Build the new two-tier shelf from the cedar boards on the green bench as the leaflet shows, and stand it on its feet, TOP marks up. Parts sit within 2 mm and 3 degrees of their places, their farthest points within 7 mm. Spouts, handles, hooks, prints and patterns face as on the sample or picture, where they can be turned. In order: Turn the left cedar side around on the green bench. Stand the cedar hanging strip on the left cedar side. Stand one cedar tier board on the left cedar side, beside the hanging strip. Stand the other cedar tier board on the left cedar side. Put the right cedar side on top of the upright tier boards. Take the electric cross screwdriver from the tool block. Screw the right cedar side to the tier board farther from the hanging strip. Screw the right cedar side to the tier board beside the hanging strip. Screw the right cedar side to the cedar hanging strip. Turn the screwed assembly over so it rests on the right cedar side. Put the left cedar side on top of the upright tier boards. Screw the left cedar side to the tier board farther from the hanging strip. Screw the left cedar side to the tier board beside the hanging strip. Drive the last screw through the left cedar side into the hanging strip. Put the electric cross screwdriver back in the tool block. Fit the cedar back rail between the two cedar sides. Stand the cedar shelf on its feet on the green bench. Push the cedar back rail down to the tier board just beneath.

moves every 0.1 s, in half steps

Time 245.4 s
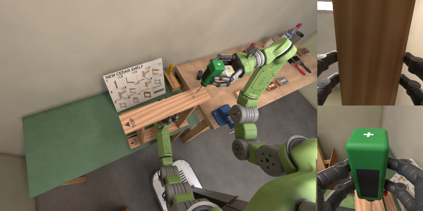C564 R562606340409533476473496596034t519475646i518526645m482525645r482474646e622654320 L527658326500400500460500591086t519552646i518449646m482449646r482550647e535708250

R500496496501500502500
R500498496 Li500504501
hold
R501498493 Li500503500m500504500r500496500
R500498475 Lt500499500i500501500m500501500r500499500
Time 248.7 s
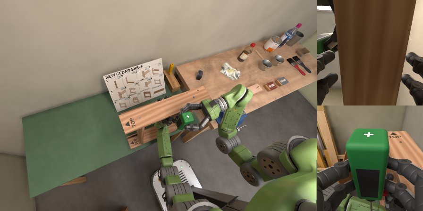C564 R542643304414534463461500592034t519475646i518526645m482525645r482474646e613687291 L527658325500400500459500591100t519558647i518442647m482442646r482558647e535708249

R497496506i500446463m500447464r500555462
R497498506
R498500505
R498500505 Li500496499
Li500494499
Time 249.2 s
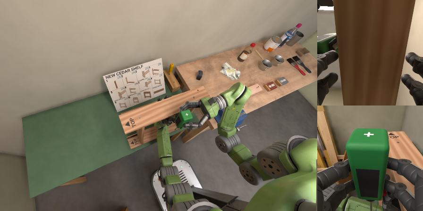C564 R541643306414534463461500592034t519475646i518526645m482524644r482474646e613687292 L527658325500400500459500591097t519558647i518446647m482442646r482558647e535708249

R500498500 Li500494499
Li500498500
hold
R502496495 Li500501500
R510488481
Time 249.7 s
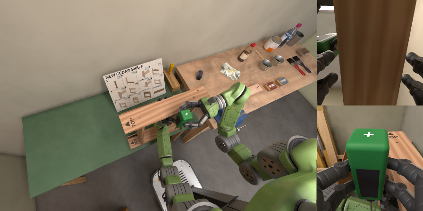C564 R541643306414534463461500592034t519475646i518526645m482525644r482474646e613687293 L527658325500400500459500591100t519558647i518442647m482442646r482558647e535708249

R520474469500502500500
R524444473500506500500
R524412485500510500500
R522398495500510500500
R522398504501512502500e492428552
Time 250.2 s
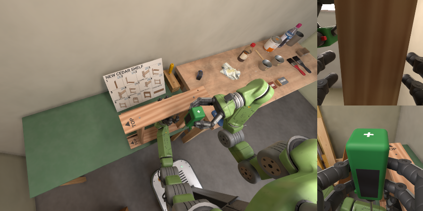C564 R547624302411535469467500594034t519475646i518526645m482524644r482474646e612677297 L527658325500400500459500591100t519558647i518442647m482442646r482558647e535708249

R528408526501516502500e502432554 Le499496503
R532422551501520502500e514438552
R533436571499524503500
R534448580501526502500
R533468587500526500500
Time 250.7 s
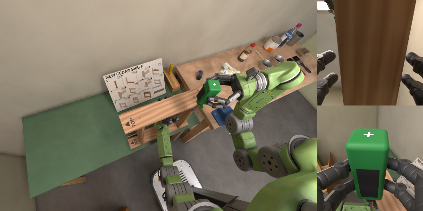C564 R555606320407534488487499599034t519475646i518526645m482525644r482474646e616660310 L527658325500400500459500591100t519558647i518442647m482442646r482558647e535707249

R529484589500526500500
R522500583500526500500
R516510568500522500500
R511512551500516500500
R506508533500510500500
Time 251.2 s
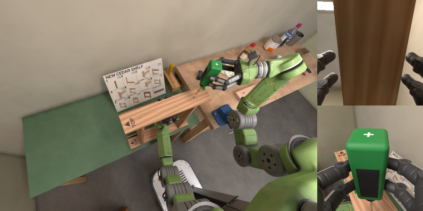C564 R560607340406535505505500600034t519475646i518526645m482525644r482474646e621659314 L527658325500400500459500591100t519558647i518442647m482442646r482558647e535707249

R503502514500506500500
hold
hold
hold
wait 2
R499498494
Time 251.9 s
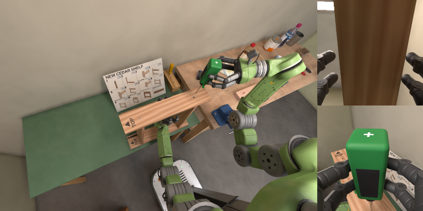C564 R560607341406535506507500600034t519475646i518526645m482525644r482474646e621659314 L527658325500400500459500591100t519558647i518442647m482442646r482558647e535707249

hold
hold
hold
R502508495
R502518495
R502520495
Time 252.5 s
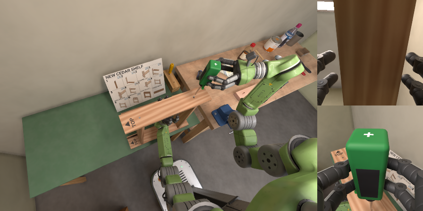C564 R560610341406535506507500600034t519475646i518526645m482525644r482474646e622661313 L527658325500400500459500591100t519558647i518442647m482442646r482558647e535707249

R502518495
R501514497
R499510498
R499508498
R499508498
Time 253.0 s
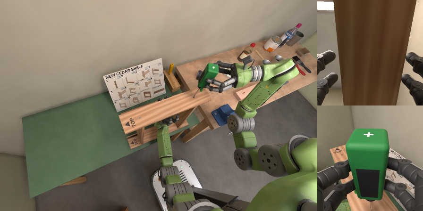C564 R560614341406535506507500600034t519475646i518526645m482525644r482474646e622664311 L527658325500400500459500591100t519558647i518442647m482442646r482558647e535707249

R499508498
R498510501
R497512504
R496512505497500499500
R497514506
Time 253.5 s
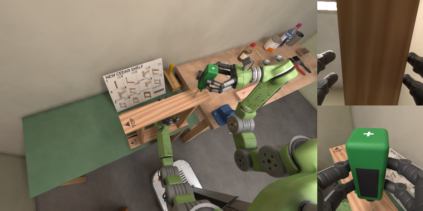C564 R560614341406534507507500600034t519475646i518526645m482524644r482474646e622665311 L527658325500400500459500591100t519558647i518442647m482442646r482558647e535707249

R497516506i500446465m500447466
R497518506
R495516507
R497510506
R498504501499498498500
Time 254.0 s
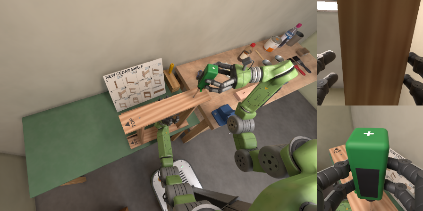C564 R560614341406534507508500600034t519475646i518526645m482524644r482474646e622665311 L527658325500400500459500591100t519558647i518442647m482442646r482558647e535707250

R499500498
R500494496
R500488496
R501480493503498501500
R501472493i500446464m500447465
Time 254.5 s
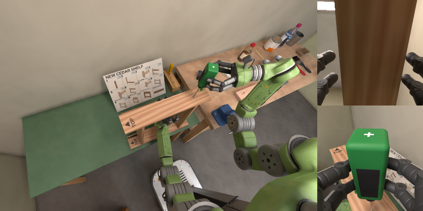C564 R560612341406535506507500600034t519475646i518526645m482525645r482474646e622663312 L527658325500400500459500591100t519558647i518442647m482442646r482558647e535707249

R502470495
R500478496
hold
hold
hold
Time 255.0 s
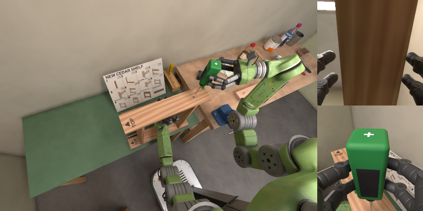C564 R560608341406535506507500600034t519475646i518526645m482525645r482474646e622660313 L527658325500400500459500591100t519558647i518442647m482442646r482558647e535707249

R486494508
R467488522e476492527
R447486537e462486534
R432488546501500502500e454486529
R423506543e452500517
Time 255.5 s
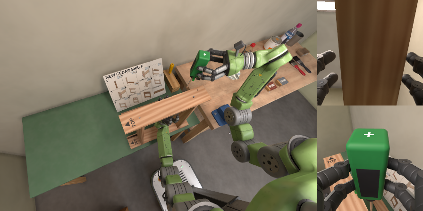C564 R550606349406535506506500600034t519475646i518526645m482525645r482474646e614657319 L527658325500400500459500591100t519558647i518442647m482442646r482558647e535707249

R421528535501500502500e453518505
R422542528
R427550521501500502500
R449566507
R472584490
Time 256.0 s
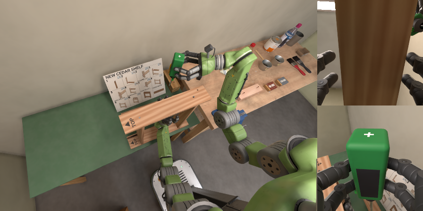C564 R530621356406534505506500600034t519475646i518526645m482525645r482474646e604664318 L527658325500400500459500591100t519558647i518442647m482442646r482558647e535708249

R489588479
R496582475500500500500
R498566479
R499548485
R499534489
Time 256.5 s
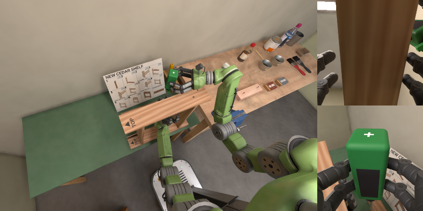C564 R529640352406534506506500600034t519475646i518526645m482525645r482474646e607680307 L527658325500400500459500591100t519558647i518442647m482442646r482558647e535708249

R499526489
R501512493
R500504496
hold
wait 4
R504496498
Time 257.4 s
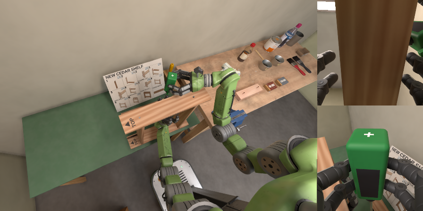C564 R529643351406534505506500600034t519475646i518526645m482525645r482474646e607682305 L527658325500400500459500591100t519558647i518442647m482442646r482558647e535708249

hold
hold
hold
R498498492
R495500487
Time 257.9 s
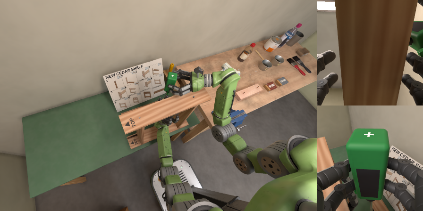C564 R529643351406534505506500600034t519475646i518526645m482525645r482474646e607682305 L527658325500400500459500591100t519558647i518442647m482442646r482558647e535708249

R496498484m499447464
R498496483
R499498485
R500498487
hold
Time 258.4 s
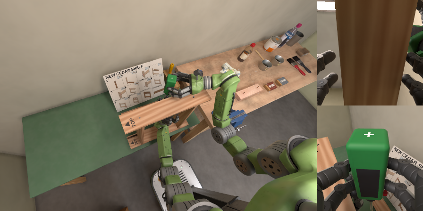C564 R528643348406534506506500600034t519475646i518526645m482525645r482474646e607683303 L527658325500400500459500591099t519558647i518442647m482442646r482558647e535708249

R502496499
R506492515
R510480531
R508450532
R506420524
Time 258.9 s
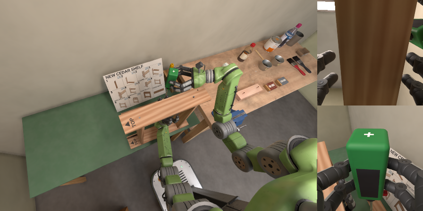C564 R529636354406534505505500600034t519475646i518526645m482525645r482474646e607679308 L527658325500400500459500591100t519558647i518442647m482442646r482558647e535708249

R507404517e485432553
R509402513e485432553
R524408503e498436539 Le499498503
R544420490
R565434477
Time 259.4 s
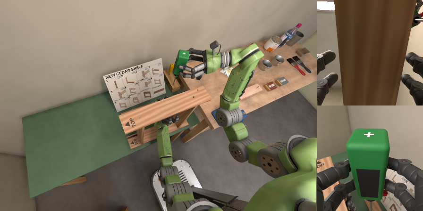C564 R536613355406534505506500600034t519475646i518526645m482525645r482474646e606661319 L527658325500400500459500591100t519558647i518442647m482442646r482558647e535708249

R577444466501502502500
R581462457
R579480449500502500500
R567498451499502498500
R552508456
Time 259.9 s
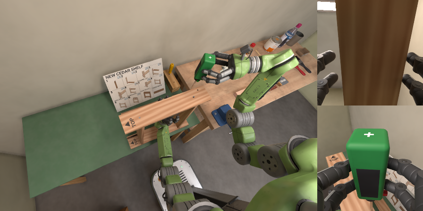C564 R556607344406534508508500600034t519475646i518526645m482525645r482474646e618658316 L527658325500400500459500591100t519558647i518442647m482442646r482558647e535708249

R536510465
R523508476
R510504485
hold
hold
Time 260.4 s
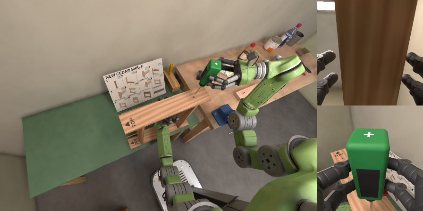C564 R560608341406534507508500600034t519475646i518526645m482525645r482474646e621660313 L527658325500400500459500591100t519558647i518442647m482442646r482558647e535708249

hold
hold
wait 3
R503504496
R503510496
R503514496
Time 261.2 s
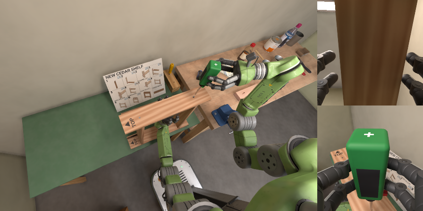C564 R561609341406534507508500600034t519475646i518526645m482525645r482474646e622661313 L527658325500400500459500591100t519558647i518442647m482442646r482558647e535708249

R500514496i499446463m499447463r499555462
R500512496
R500510496
R499510498i499446463m499447463r499555462e498510501
R499510498499500498500i499446463m499447463r499555462e498510501
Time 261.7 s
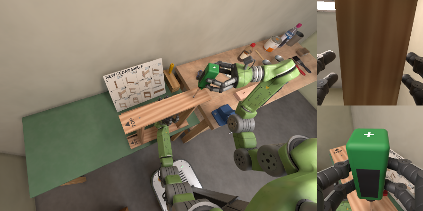C564 R561614341406534507508500600034t519475646i518526645m482525645r482474646e622665311 L527658325500400500459500591100t519558647i518442647m482442646r482558647e535708249

R499508498i499446463m499447463r499555462e498508501
R498508501i499446464m499447464r499555463e499508498
R498510501i499446464m499447464r499555463e499510498
R497514504i499446464m499447464r499555463e498510501 Le499500503
R497516506497500499500i499446464m499446464r499554463
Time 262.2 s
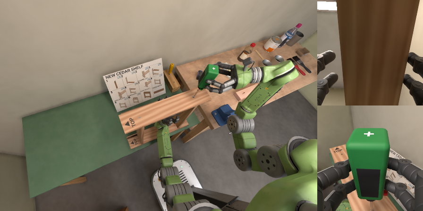C564 R561614340406534507508500600034t519476646i518526645m482525645r482474646e622666311 L527658325500400500459500591100t519558647i518442647m482442646r482558647e535709249

R496518509
R496520509
R496522509496502497500
R496522509
R495524512
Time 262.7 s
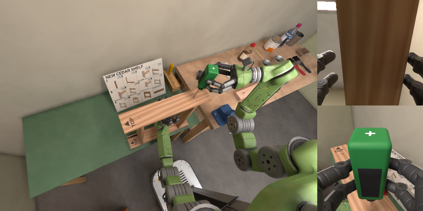C564 R561615340406534506506500600034t519476645i518527645m482526645r482475645e622666312 L527658325500400500459500591100t519558647i518442647m482442646r482558647e535708249

hold
hold
Rt499540477i500443462m500444462r500552465
R496522509
hold
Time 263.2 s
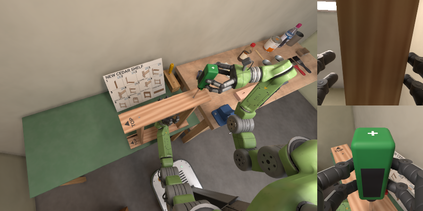C564 R561615340406534505505500600034t519478644i518528646m482527646r482477644e622666312 L527658325500400500459500591100t519558647i518442647m482442646r482558647e535709249

hold
hold
hold
hold
hold
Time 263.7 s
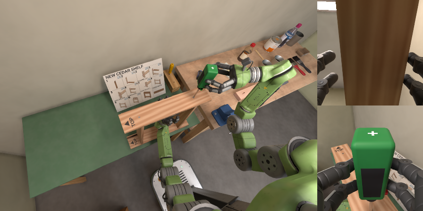C564 R560615341406534505505500600034t519478644i518528646m482527646r482477644e622666312 L527658325500400500459500591100t519558647i518442647m482442646r482558647e535709249

hold
hold
hold
hold
hold
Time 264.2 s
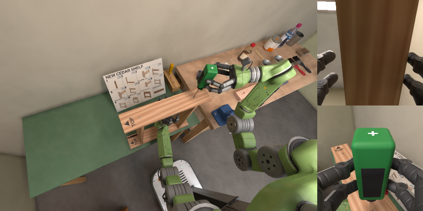C564 R560616341406534505505500600034t519478644i518528646m482527646r482477644e622666312 L527658325500400500459500591100t519558647i518442647m482442646r482558647e535709249

hold
R497518506
hold
R497520506
R498520508
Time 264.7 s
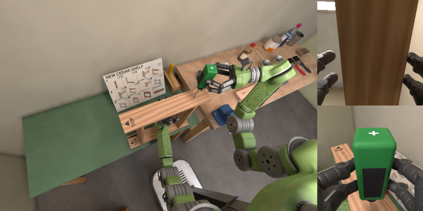C564 R560616341406534505505500600034t519479644i518529647m482528647r482478643e622667312 L527658325500400500459500591100t519558647i518442647m482442646r482558647e535709249

hold
R498522508495506498500
hold
Ri500442460r500550467
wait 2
R497500504498506496500
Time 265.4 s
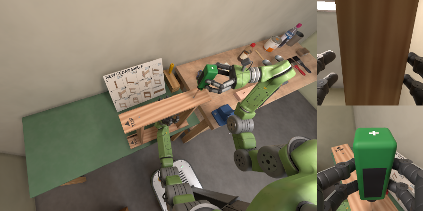C564 R561616341406533505505500600034t519479644i518529647m482528647r482478643e622667311 L527658325500400500459500591100t519558647i518442647m482442646r482558647e535709249

R500474500499506498500
R502444504502508504500
R508428514507510510500
R513454536513514516500
R515492562515518519500
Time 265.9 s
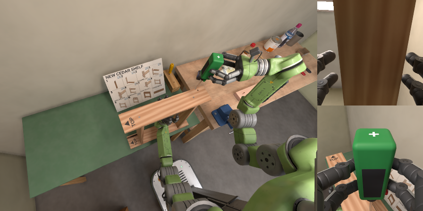C564 R561605345405530511511497599034t518479644i518529647m482528647r482477644e623660316 L527658326500400500459500591100t519558647i518442647m482442646r482558647e535709249

R518524581511518517500
R518542588503516510500
R515554587497514504500
R512560582496510500500
R511566571494508497500
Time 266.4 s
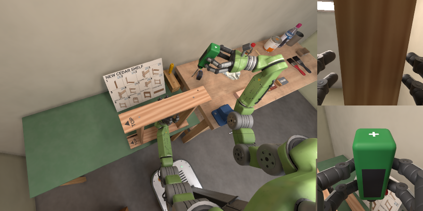C564 R566616370406521526525495597034t518479644i518529647m482528647r482477644e626670317 L527658325500400500459500591100t519558647i518442647m482442646r482558647e535709249

R512572564491506496500
R513578559490506494500
R511582555490504494500
R509588550490504494500
R508590541490502494500
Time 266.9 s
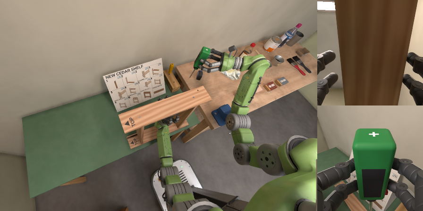C564 R569638387408528528529502596034t518479644i518529647m482528647r482477644e627676316 L527658325500400500459500591100t519558647i518442647m482442646r482558647e535709249

R509594534492502493500
R508596528493502495500
R506598520494504497500
R507600512495504496500
R507600505498504496500
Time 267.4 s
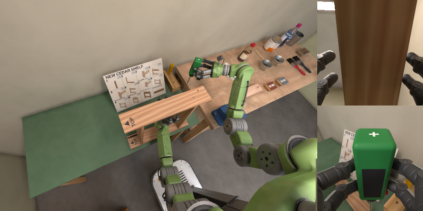C564 R571665395410534527532508595034t518479644i518529647m482528647r482477644e627685312 L527658325500400500459500591100t519558647i518442647m482442646r482558647e535709249

R508600498501506497500
R510602490505508497500
R510600485510510497500
R508598482510510497500
R505592484508510498500r500551465
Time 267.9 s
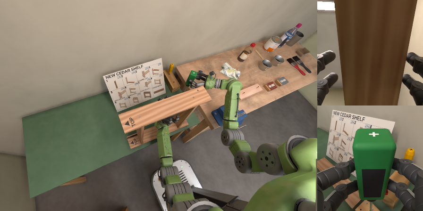C564 R574693393413534536539502592034t518479644i518529647m482528647r482477644e627697298 L527658325500400500459500591100t519558647i518442647m482442646r482558647e535709249

R502576490506506499500
R498554496
R497528499
hold
hold
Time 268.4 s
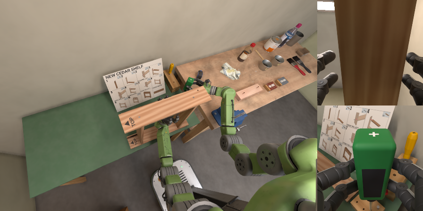C564 R574706393414534539541500591034t518479644i518529647m482528647r482477644e627701293 L527658325500400500459500591100t519558647i518442647m482442646r482558647e535709249

hold
hold
hold
hold
R499494498
hold
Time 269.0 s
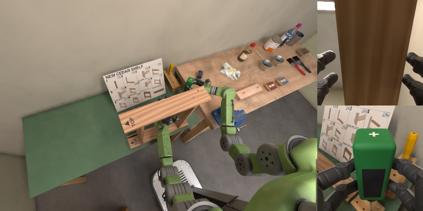C564 R574706393414534539541500591034t518479644i518529647m482528647r482477644e627701293 L527658325500400500459500591100t519558647i518442647m482442646r482558647e535709249

hold
hold
R503504494
R509512491
R508514494
R503512496
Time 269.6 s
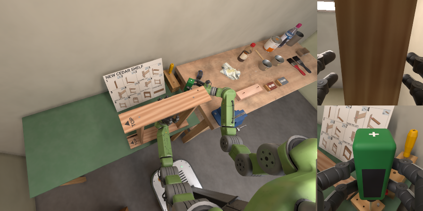C564 R575708392414534539541500591034t518479644i518529647m482528647r482477644e627702292 L527658325500400500459500591100t519558647i518442647m482442646r482558647e535709249

R498512496
R498512496498500501500
R500510496
R500512496
R498514496
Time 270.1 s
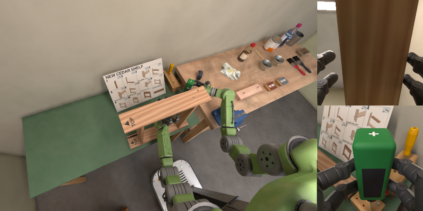C564 R575710392414533539541500591034t518479644i518529647m482528646r482478644e627702292 L527658325500400500459500591100t519558647i518442647m482442646r482558647e535709249

hold
hold
hold
hold
hold
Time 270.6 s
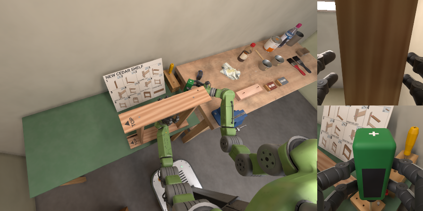C564 R575710392414533539541500591034t518479644i518529647m482528646r482477644e627702292 L527658325500400500459500591100t519558647i518442647m482442646r482558647e535709249

hold
hold
hold
hold
hold
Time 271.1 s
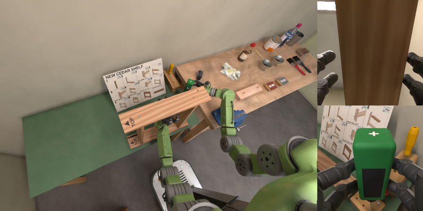C564 R575710392414533539541500591034t518479644i518529647m482528646r482477644e627702292 L527658325500400500459500591100t519558647i518442647m482442646r482558647e535709249

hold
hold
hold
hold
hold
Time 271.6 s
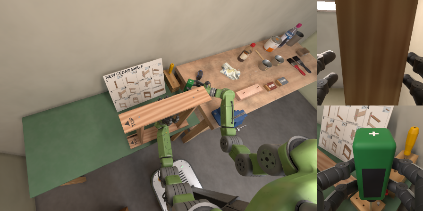C564 R575710392414533539541500591034t518479644i518529647m482528646r482477644e627702292 L527658325500400500459500591100t519558647i518442647m482442646r482558647e535709249

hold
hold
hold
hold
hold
